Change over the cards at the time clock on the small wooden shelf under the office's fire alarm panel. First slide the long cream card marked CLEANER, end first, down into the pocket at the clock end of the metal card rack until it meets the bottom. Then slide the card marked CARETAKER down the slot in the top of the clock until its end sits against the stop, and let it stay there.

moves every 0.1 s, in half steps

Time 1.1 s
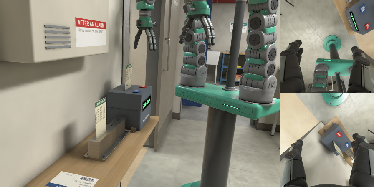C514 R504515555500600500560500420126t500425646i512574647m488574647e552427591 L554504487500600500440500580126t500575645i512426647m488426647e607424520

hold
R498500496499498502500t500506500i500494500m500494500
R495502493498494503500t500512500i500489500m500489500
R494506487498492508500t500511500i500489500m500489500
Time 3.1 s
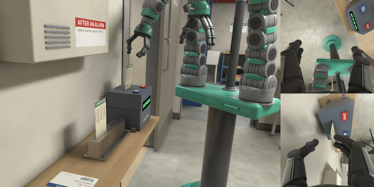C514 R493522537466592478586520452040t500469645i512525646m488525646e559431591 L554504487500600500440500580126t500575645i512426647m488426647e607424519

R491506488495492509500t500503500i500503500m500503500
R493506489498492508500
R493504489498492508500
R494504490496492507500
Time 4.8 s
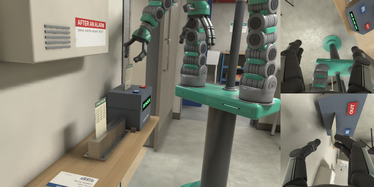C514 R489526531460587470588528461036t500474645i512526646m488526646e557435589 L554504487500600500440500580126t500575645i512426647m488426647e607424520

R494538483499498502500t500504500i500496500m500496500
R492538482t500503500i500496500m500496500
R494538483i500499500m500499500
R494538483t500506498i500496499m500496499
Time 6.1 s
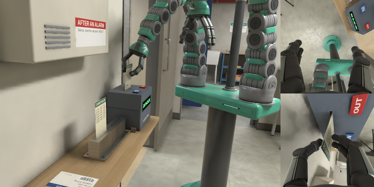C514 R487542524459586470588528462022t500480646i512520647m488520647e551443579 L554504487500600500440500580126t500575645i512426647m488426647e607424520

Rt500505501i500492498m500492498
Rt500507499i500492497m500492497
Rt500507499i500492497m500492497
Rt500507499i500492497m500492497
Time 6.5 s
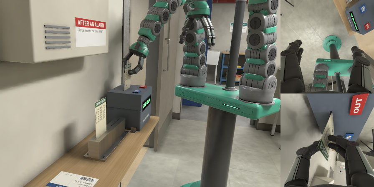C514 R487542524459586470588528462002t500489645i512508643m488508643e551443579 L554504487500600500440500580126t500575645i512426647m488426647e607424520

Rt500505499i500493497m500493497
Ri500493496m500493496
Rt500504498i500493496m500493496
Rt500506497i500493496m500493496
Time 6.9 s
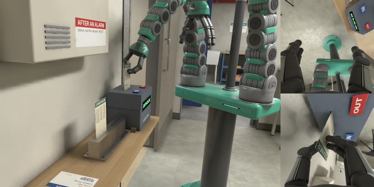C514 R487542524459586470588528462000t500490646i512504641m488504641e551443579 L554504487500600500440500580126t500575645i512426647m488426647e607424520

Rt500508496i500493496m500493496
Rt500510496i500493496m500493496
hold
R500496500
R500480500
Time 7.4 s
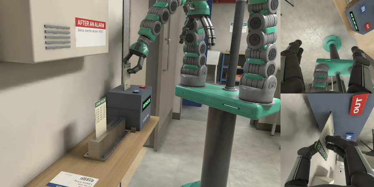C514 R487542524459586470588528462000t500491645i512503640m488503640e551443579 L554504487500600500440500580126t500575645i512426647m488426647e607424520

R500462500
R500452500
R500450500e516480509
R500452500
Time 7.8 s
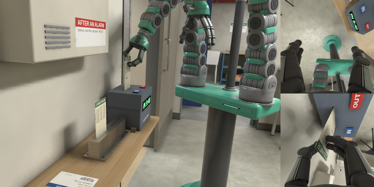C514 R487532524459586469588528462000t500491645i512503640m488503640e554438582 L554504487500600500440500580126t500575645i512426647m488426647e607424519

R500454500
R498452499
R498456499
R500474500
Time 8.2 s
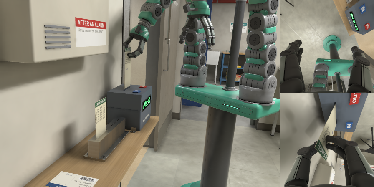C514 R487522524459586469588528462000t500491645i512503640m488503640e556434585 L554504487500600500440500580126t500575645i512426647m488426647e607424519

R500492500
hold
hold
hold
R494500459
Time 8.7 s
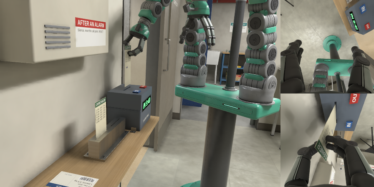C514 R486521523459586470588528462000t500491645i512503640m488503640e556434585 L554504487500600500440500580126t500575645i512426647m488426647e607424520

R487498419
R484498400
R484496403499500502500
R484496400
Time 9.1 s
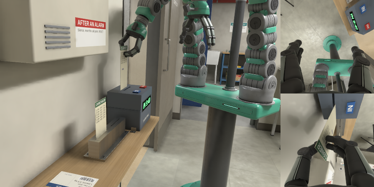C514 R483521503459586470588529462000t500491645i512503640m488503640e552438570 L554504487500600500440500580126t500575645i512426647m488426647e607424520

R484500403
R484506408497500501500
R485516418496500502500
R488544437495500501500
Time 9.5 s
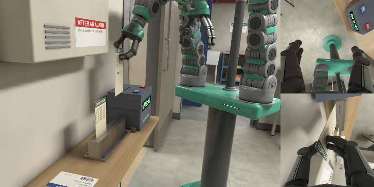C514 R480523484458586470588529461000t500491645i512503640m488503640e546446555 L554504487500600500440500580126t500575645i512426647m488426647e607424520

R487568455492500502500
R488584470492500502500
R490584478494500503500
R493574489
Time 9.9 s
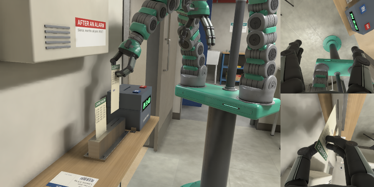C514 R477539478458584467587528460000t500491645i512503640m488503640e543456547 L554504487500600500440500580126t500575645i512426647m488426647e607424520

R495562497497500501500
R498538503
hold
hold
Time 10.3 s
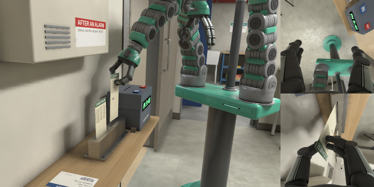C514 R477547477457584466587528460000t500491645i512503640m488503640e542460546 L554504487500600500440500580126t500575645i512426647m488426647e607424520

R500500500
R501502498
R506504497499500502500
R512506495
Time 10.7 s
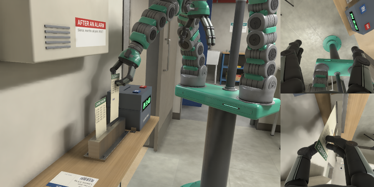C514 R478548477457583465587528460000t500491645i512503640m488503640e542460545 L554504487500600500440500580126t500575645i512426647m488426647e607424520

R511506497
R503504499
R500504500
hold
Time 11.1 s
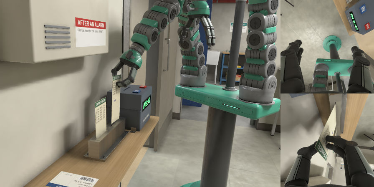C514 R479549477457583465587528460000t500491645i512503640m488503640e544461545 L554504487500600500440500580126t500575645i512426647m488426647e607424520

hold
hold
R499502502
R498502503
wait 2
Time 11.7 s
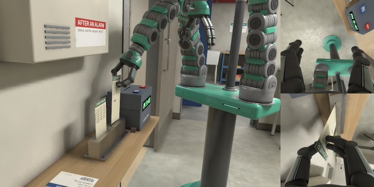C514 R479549477457583465587528460000t500491645i512503640m488503640e543461545 L554504487500600500440500580126t500575645i512426647m488426647e607424520

hold
R500502500
R500504500
R500506500
R500506500
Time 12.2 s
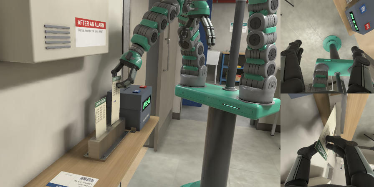C514 R479550477457583465587528460000t500491645i512503640m488503640e543461545 L554504487500600500440500580126t500575645i512426647m488426647e607424520

R500506500
R500508500
R499508502
R499510502
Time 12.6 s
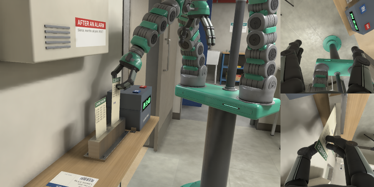C514 R478551477457583465587528460000t500491645i512503640m488503640e543462544 L554504487500600500440500580126t500575645i512426647m488426647e607424520

R500508500
hold
hold
hold
R500510493507500500500
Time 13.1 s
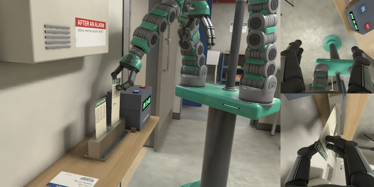C514 R478552477457583465587528460000t500491645i512503640m488503640e543462544 L554504487500600500440500580126t500575645i512426647m488426647e607424520

R496522486513500498500
R496532486508500498500
R500538496
R501542503
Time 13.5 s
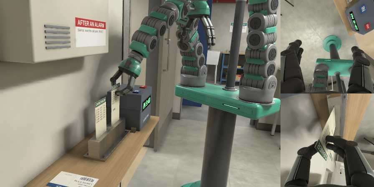C514 R478559475458586470587530461000t500491645i512503640m488503640e541467539 L554504487500600500439500580126t500575645i512426647m488426647e607424520

R501538503
R500528500
R499518497
R498510499
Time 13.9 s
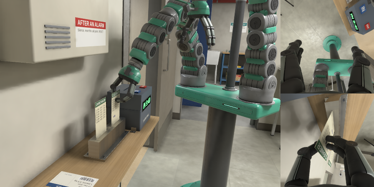C514 R478565475458586470587530461000t500491645i512503640m488503640e541471538 L554504487500600500440500580126t500575645i512426647m488426647e607424520

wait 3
Rt500501499i500497498m500497498
Rt500501500i500499500m500499500
Rt500499500i500501500m500501500
R500500500t500499500i500502501m500502501
Rt500499499i500503500m500503500
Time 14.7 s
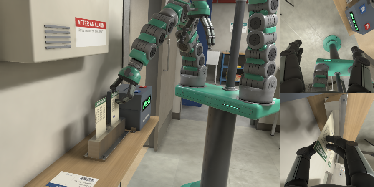C514 R478565475458586470587530461000t500488646i512504640m488504640e540471538 L554504487500600500440500580126t500575645i512426647m488426647e607424520

Rt500498499i500504500m500504500
Rt500490499i500512503m500512503
Rt500491500i500513505m500513505
Ri500510505m500510505
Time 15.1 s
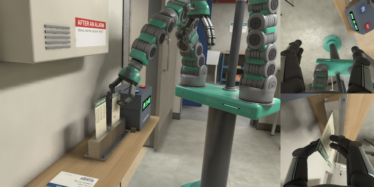C514 R478565475458586470587530461016t500481645i512514643m488514643e540471538 L554504487500600500440500580126t500575645i512426647m488426647e607424520

Ri500505503m500505503
R498496492i500503502m500503502
R493490480495498501500
R486486457486498504500
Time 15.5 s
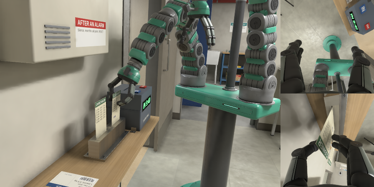C514 R477564472457584467587529461024t500479645i512520647m488520647e540472537 L554504487500600500440500580126t500575645i512426647m488426647e607424520

R480486435479500504500i500501500m500501500
R476492421475500507500
R476496417473500507500
R480502419474498506500
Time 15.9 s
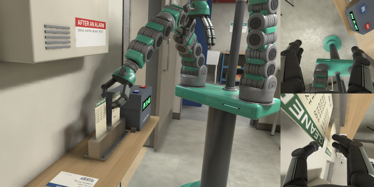C514 R472562455454576454586525456025t500479645i512520647m488520646e536477533 L554504487500600500440500580126t500575645i512426647m488426647e607424520

R483512433478498506500
R487514446481500505500
R493514461486500504500
R497512477492498502500
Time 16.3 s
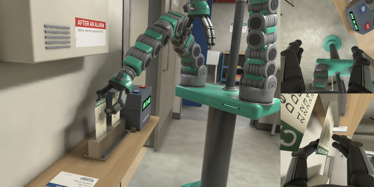C514 R470565444452569446586523454025t500479645i512520647m488520646e533486530 L554504487500600500439500580126t500575645i512426647m488426647e607424520

hold
hold
hold
Rt500504501i500493498m500493498
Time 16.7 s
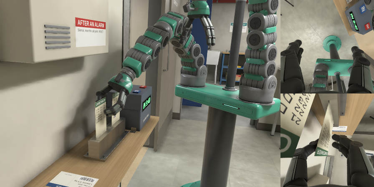C514 R469565444452568445586522454025t500479645i512520646m488520646e533487529 L554504487500600500440500580126t500575645i512426647m488426647e607424520

Ri500492497m500492497
Rt500505501i500492498m500492498
Rt500506500i500492497m500492497
Rt500507499i500492497m500492497
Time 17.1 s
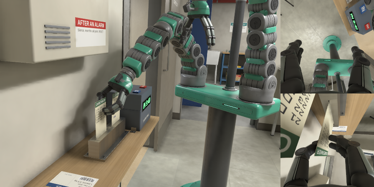C514 R469565444452568445586522454008t500485646i512510643m488510643e533487529 L554504487500600500440500580126t500575645i512426647m488426647e607424520

Rt500508499i500492497m500492497
Rt500506498i500493496m500493496
Rt500504499i500493496m500493496
Rt500505498i500493496m500493496
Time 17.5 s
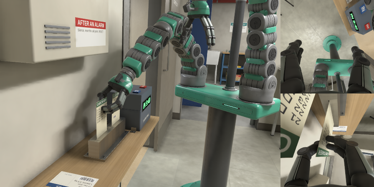C514 R469565444452568445586522454000t500490646i512504640m488504640e533487529 L554504487500600500440500580126t500575645i512426647m488426647e607424520

Rt500508497i500493496m500493496
Rt500510496i500493496m500493496
hold
R500498500t500510496
R500482500
R500466500
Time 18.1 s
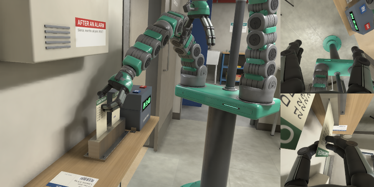C514 R469562444452568444586522454000t500490646i512503639m488503639e533486530 L554504487500600500440500580126t500575645i512426647m488426647e607424520

R500458500
R500458500
R502460501
R502458501
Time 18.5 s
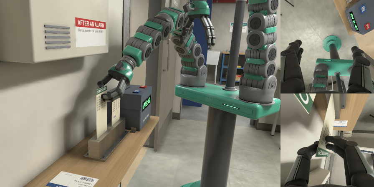C514 R470553444453568445586522454000t500490646i512503639m488503639e534480531 L554504487500600500440500580126t500575645i512426647m488426647e607424519

R500456500
R498460499
R500476500
R501490498
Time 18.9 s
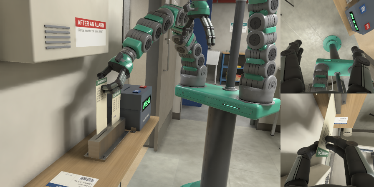C514 R469547444453568445586522454000t500490646i512503639m488503639e534476533 L554504487500600500440500580126t500575645i512426647m488426647e607424520

hold
hold
R527492509
R551484520502502501500
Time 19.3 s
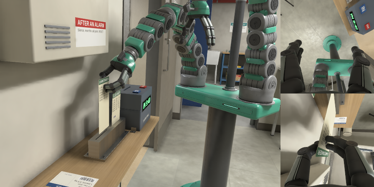C514 R473545445452568444586522454000t500490646i512503639m488503639e536475533 L554504487500600500440500580126t500575645i512426647m488426647e607424519

R549470542
R533460563
R526450575
R524448579
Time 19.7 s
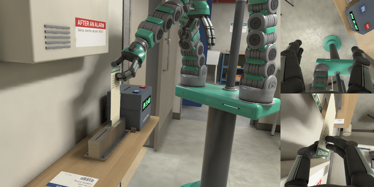C514 R481537459452568445585523453000t500490646i512503639m488503639e547463541 L554504487500600500440500580126t500575645i512426647m488426647e607424519

R522448582
R520450581
R521446579
R519450583
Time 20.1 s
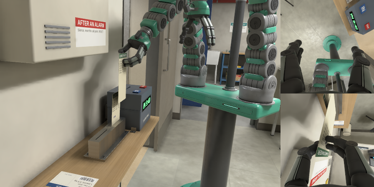C514 R485525476452568445585523453000t500490646i512503639m488503639e553450557 L554504487500600500440500580126t500575645i512426647m488426647e607424519

R514458584
R508472590
R501486593
R497494597
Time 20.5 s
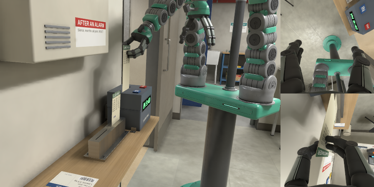C514 R487520495452568445585523453000t500490646i512503639m488503639e555441574 L554504487500600500440500580126t500575645i512426647m488426647e607424519

R495500596
R496500595
R497504586
R496508574
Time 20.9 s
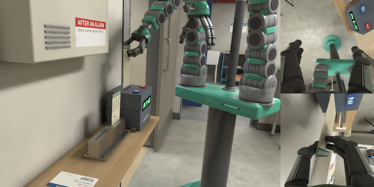C514 R486521515452568445585523453000t500490646i512503639m488503639e554437591 L554504487500600500440500580126t500575645i512426647m488426647e607424519

R499510566
R498510555
R499508534
hold
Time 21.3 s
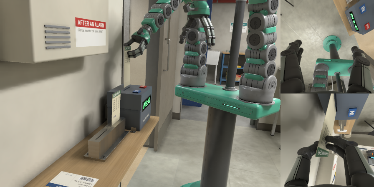C514 R486522524452569445585523453000t500490646i512503639m488503639e553437600 L554504487500600500440500580126t500575645i512426647m488426647e607424519

hold
hold
R501506498
R503514499
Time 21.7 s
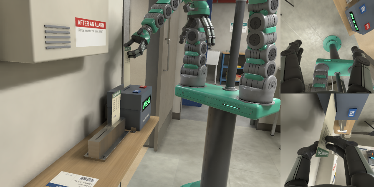C514 R486523524452569446585523453000t500490646i512503639m488503639e553437600 L554504487500600500440500580126t500575645i512426647m488426647e607424520

R503522499498500499500
R500528500
R498538499
R500546500
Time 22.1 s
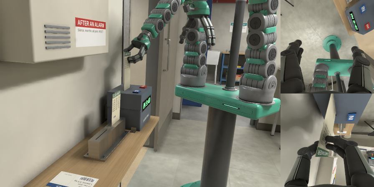C514 R486530524452568445585522453000t500490646i512503639m488503639e551440598 L554504487500600500440500580126t500575645i512426647m488426647e607424520

R500550500
R500552500
R501546503
R500534500
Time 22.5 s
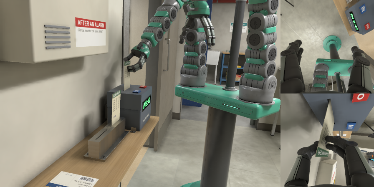C514 R486540524452569445585522453000t500490646i512503639m488503639e548445594 L554504487500600500440500580126t500575645i512426647m488426647e607424520

R500522500
R500514500
hold
hold
Rt500502499i500495497m500495497
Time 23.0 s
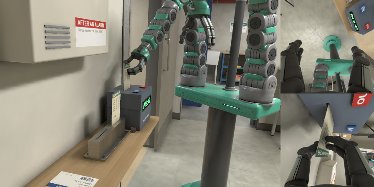C514 R486543524452568445585522453000t500490646i512503639m488503639e547447592 L554504487500600500440500580126t500575645i512426647m488426647e607424520

Rt500501500i500498499m500498499
Rt500499500i500501500m500501500
hold
Rt500499499i500503500m500503500
Rt500498499i500503500m500503500
